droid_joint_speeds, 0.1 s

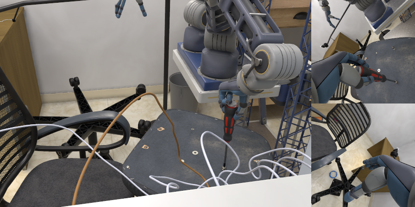R joints -18 -14 11 132 -28 32 50, 521 8 951, 0 0 -100, 100 0 0, 81, tips 13 -10 103, 18 89 104, 3 90 105, -11 90 102. L joints 59 45 -35 76 -146 -106 11, 336 579 853, 2 -4 -100, -30 95 -5, 21, tips 12 -20 104, 20 -52 105, 5 -55 105, -8 -36 47. Torso joints 359. Camera 651 1224 1289, -16 -84 -51, -98 18 1

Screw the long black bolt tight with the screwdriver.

[0.00, 0.00, 0.00, 0.00, 0.00, 0.00, 0.00, 0.00, 0.000, 0.000, 0.000, 0.000, 0.000, 0.000, 0.000, 0.000, 0.000, 0.000, 0.000, 0.000, 0.00, -0.03, -0.01, 0.00, -0.02, -0.03, 0.00, 0.93, 0.000, 0.000, 0.000, 0.000, 0.000, 0.000, 0.000, 0.000, 0.000, 0.000, 0.000, 0.000, 0.000]
